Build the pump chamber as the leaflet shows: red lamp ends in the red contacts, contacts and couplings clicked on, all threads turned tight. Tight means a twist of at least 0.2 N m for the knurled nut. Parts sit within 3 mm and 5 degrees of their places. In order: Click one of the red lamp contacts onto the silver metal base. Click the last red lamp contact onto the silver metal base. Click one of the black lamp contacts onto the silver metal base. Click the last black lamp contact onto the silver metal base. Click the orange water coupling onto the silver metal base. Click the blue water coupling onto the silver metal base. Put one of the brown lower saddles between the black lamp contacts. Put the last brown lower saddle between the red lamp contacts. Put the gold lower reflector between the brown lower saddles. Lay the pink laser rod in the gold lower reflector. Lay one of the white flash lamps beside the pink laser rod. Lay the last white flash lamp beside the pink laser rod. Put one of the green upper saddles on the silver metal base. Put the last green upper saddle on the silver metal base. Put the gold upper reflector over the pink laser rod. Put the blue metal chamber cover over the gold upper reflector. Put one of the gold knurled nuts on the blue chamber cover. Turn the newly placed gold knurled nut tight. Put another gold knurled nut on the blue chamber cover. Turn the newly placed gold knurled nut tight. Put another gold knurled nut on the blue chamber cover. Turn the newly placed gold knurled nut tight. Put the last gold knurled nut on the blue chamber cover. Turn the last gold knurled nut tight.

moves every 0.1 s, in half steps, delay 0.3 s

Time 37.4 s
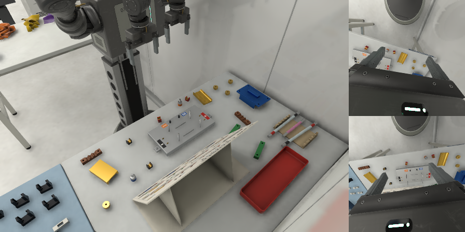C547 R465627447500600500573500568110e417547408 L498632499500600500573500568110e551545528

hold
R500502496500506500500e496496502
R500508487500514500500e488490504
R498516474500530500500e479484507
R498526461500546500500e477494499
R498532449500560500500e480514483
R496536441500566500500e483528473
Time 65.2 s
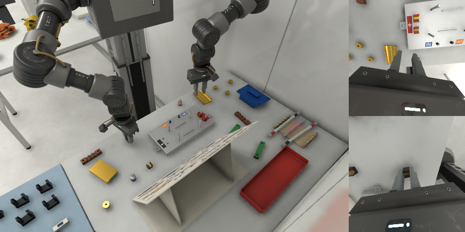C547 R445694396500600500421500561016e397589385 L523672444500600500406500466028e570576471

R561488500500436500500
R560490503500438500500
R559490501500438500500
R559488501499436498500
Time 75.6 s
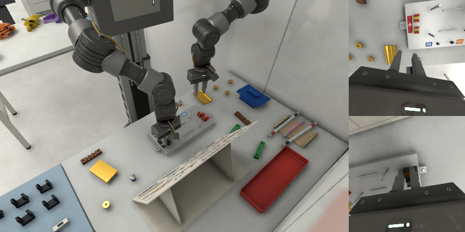C547 R486694390500600500421500438016e437586396 L523672444500600500406500466028e570576471

R500498500500500500512
hold
R500500500
hold
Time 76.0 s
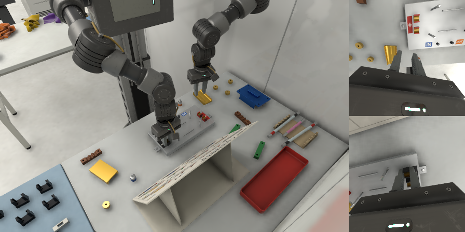C547 R486694390500600500422500438016e437587396 L523672444500600500406500466028e570576471

hold
hold
hold
hold
R498488501 L489504506500500500510
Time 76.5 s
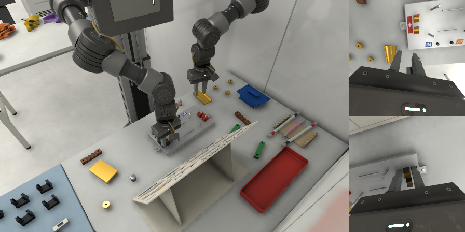C547 R486694390500600500421500438028e437587396 L523672444500600500406500466028e570576471

R496476500 L476510510500498500500
R483458498 L458520519500496500500
R468444494 L441528526500496500500
R444434488 L426534532500496500500
R426430487502498499500 L423536533500494500500e448536464
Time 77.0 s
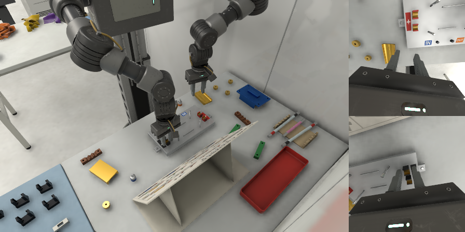C547 R484689390500600500422500438028e434583394 L518674446500600500406500465038e567579468

R416430485 L436536529
R416430485500498500500 L453536522500498500500
R420434485501498502500 L475528513
R431440489501498502500e428444492 L492518506
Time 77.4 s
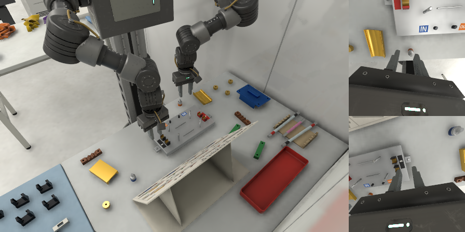C547 R470674387501600500422501437028e418570387 L503682453500600500408500462038e557587461

R448454491501498502500e446460496 L501510502
R465470493e463476499 L500504500
R482486496e482486500 L500500500500498500500
hold
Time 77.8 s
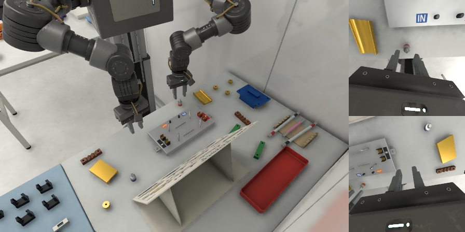C547 R455662384501600499423500436028e403560385 L500687455500600500408500461038e554591460

hold
R501500502
L500502500
L500508500
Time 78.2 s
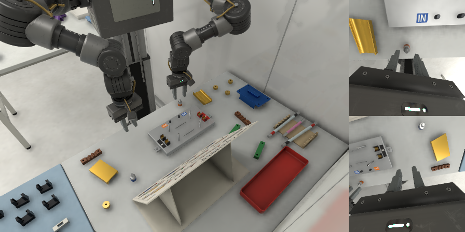C547 R453660384500600500423500436028e401558385 L500687454500600500408500460038e554591460

L500516500
L502530499
L502540499
L500542500
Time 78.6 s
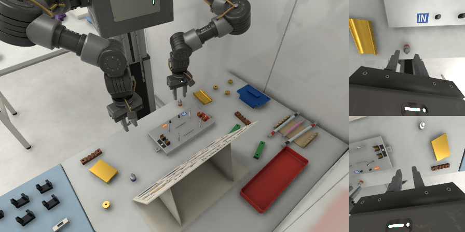C547 R453660384500600500423500436028e401558385 L500688454500600500408500461038e554593461

L500536500498502501500
L500526500
L500514500500500500462
L500508500
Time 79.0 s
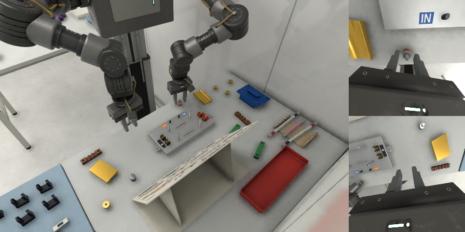C547 R453660384500600500423500436028e401558385 L500697454500600500408500461038e553599462

hold
hold
L500500500
hold
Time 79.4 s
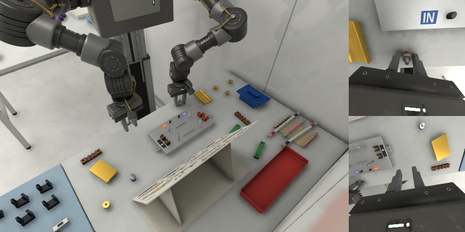C547 R453660384500600500423500436028e401558385 L500699454500600500408500461021e553601463

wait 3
L500492500
L499482498
L495472487500496500500
L491466473500494500500
L481466451500490500500
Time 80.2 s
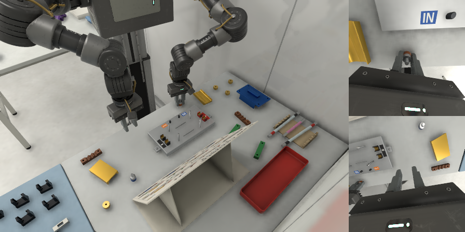C547 R453660384500600500423500436028e401558385 L500697454500600500408500461021e553600462

L475470430500484500500
L471476418500482500500
L469478415500482500500e451476471
L470480416500482500500
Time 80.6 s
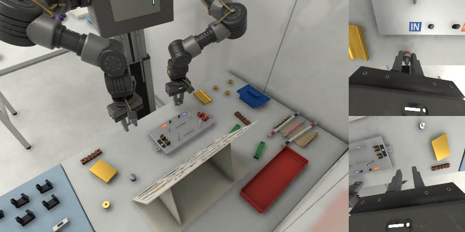C547 R453660384500600500423500436028e401558385 L497691444500600500411500454021e549595458

L472482420498482501500
L476494436498486501500
L482504453500490500500
L492510475
